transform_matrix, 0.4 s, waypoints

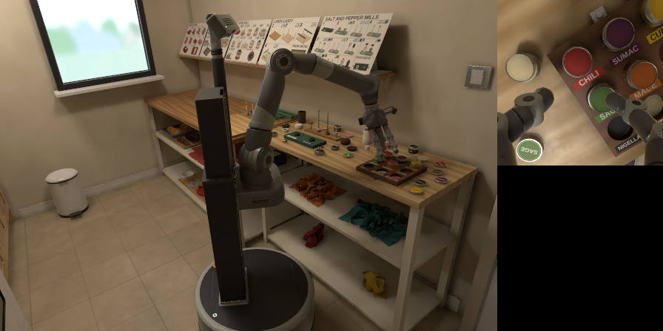R 627 116 85, 24 -5 -97, -8 -100 3, 60, tips 0 -43 176, 30 125 157, 0 40 178, -30 124 157. Base. Camera 2 -1243 675, 2 91 -42, 100 -5 -8
matrix: 0.967 -0.082 0.241 0.627 -0.072 -0.996 -0.050 0.116 0.244 0.031 -0.969 0.085; gripper: 0.060; thumb: 0.000 -0.043 0.176; index: 0.030 0.125 0.157; middle: 0.000 0.040 0.178; ring: -0.030 0.124 0.157
base: 0.000 0.000 0.000

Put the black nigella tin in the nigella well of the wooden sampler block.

matrix: 0.929 -0.038 0.368 0.693 -0.025 -0.999 -0.039 0.169 0.369 0.027 -0.929 0.084; middle: 0.000 0.041 0.178
